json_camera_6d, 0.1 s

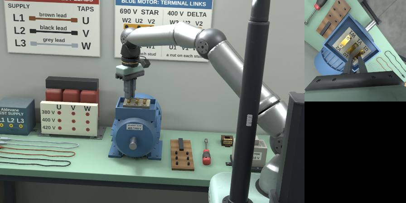R -87 -25 1721, -4 94 34, -67 23 -71, 17. Camera 800, 4 -94 -34
{"arm": {"position": [-0.087, -0.025, 1.721], "rotation": [0.744, 0.252, -0.619, -0.667, 0.229, -0.709], "gripper": 0.017}}

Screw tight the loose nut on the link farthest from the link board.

{"arm": {"position": [-0.087, -0.025, 1.721], "rotation": [0.975, 0.109, -0.193, -0.218, 0.321, -0.922], "gripper": 0.017}}
